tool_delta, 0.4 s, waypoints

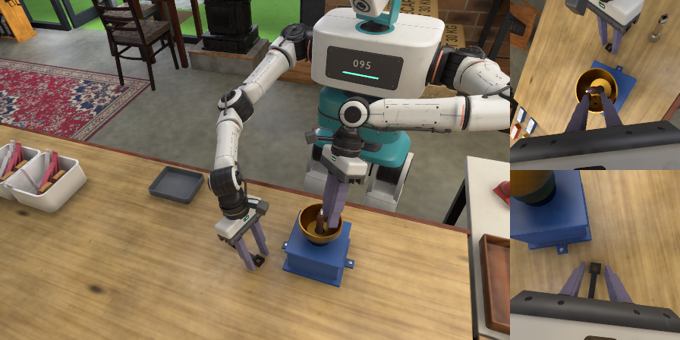R -51 798 500, 22 96 -19, -63 0 -78, 46. L 131 663 516, -20 90 -38, -25 33 91, 29. Base. Camera 1695, -5 69 72, 100 7 0

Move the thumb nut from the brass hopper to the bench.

R500500500500500500500 L508487453500500500471 B500500500
